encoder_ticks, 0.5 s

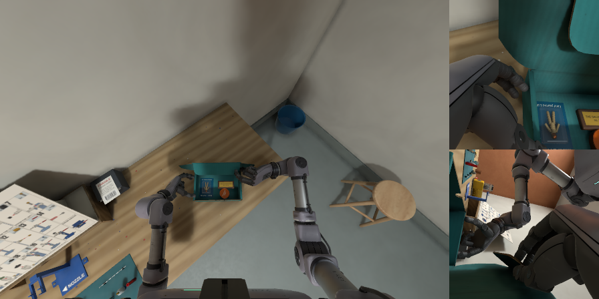R joints 1 10 94 107 -100 -147, 375 -57 176, 37 91 -19, -81 42 42, 4, tips 14 37 124, 21 56 124, 5 55 124, -12 43 55, -28 40 50. L joints -26 -1 122 27 -62 26, 327 156 76, -2 -68 -74, -94 -23 24, 77, tips 15 0 124, 25 -93 125, 5 -92 125, -11 -40 66, -27 -38 59. Torso joints 684. Base. Head 0 69. Camera 216 0 851, 36 0 -93, 0 -100 0
2063,2162,3113,3262,913,371,4,14,37,124,21,56,124,5,55,124,-12,43,55,-28,40,50,1748,2035,3434,2350,1347,2343,77,15,0,124,25,-93,125,5,-92,125,-11,-40,66,-27,-38,59,684,0,0,2048,2049,2831

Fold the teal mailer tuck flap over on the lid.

2063,2162,3114,3260,916,378,18,15,31,124,23,67,125,5,63,125,-12,40,64,-28,39,56,1744,2034,3426,2353,1368,2321,62,5,-19,123,25,-91,125,5,-92,125,-12,-40,65,-27,-38,59,683,0,0,2048,2048,2831
